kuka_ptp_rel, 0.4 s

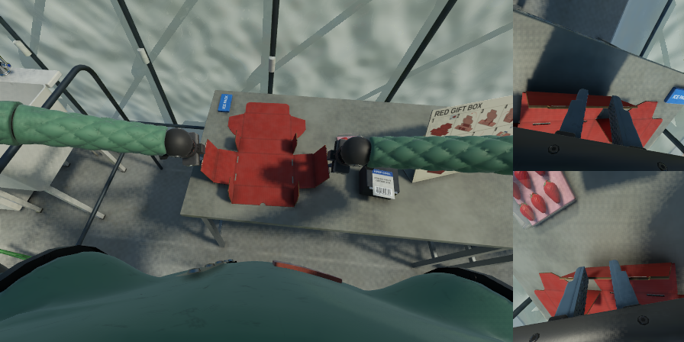R joints 68 59 -109 124 29 -60 2, 606 -257 108, 43 4 -90, -90 11 -42, 28. L joints 73 57 -115 124 29 -59 5, 607 251 109, 43 -4 -90, 90 10 43, 28. Torso joints 910. Base. Head 3 60. Camera 127 4 832, 50 3 -87, 6 -100 0

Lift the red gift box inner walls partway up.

R: PTP_REL {A1 2.31, A2 -9.06, A3 2.22, A4 -0.32, A5 10.84, A6 -7.92, A7 -0.08}
R: GRIP(28.3)
L: PTP_REL {A1 2.52, A2 -9.32, A3 2.04, A4 -0.37, A5 11.92, A6 -7.04, A7 0.14}
L: GRIP(27.7)
